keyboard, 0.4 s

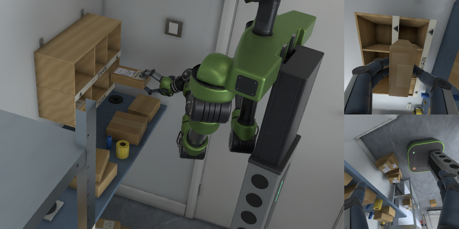R 318 1180 1723, -21 95 -25, 83 4 -55, 126, tips 0 -84 140, 12 83 142, -12 83 142. L -21 1028 1708, -95 0 31, -1 100 0, 34, tips 0 25 144, 12 -26 146, -12 -26 146. Base. Camera 1320, 6 57 82, 99 -11 0

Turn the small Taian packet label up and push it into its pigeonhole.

L> d10 f49 w47 j2 x15
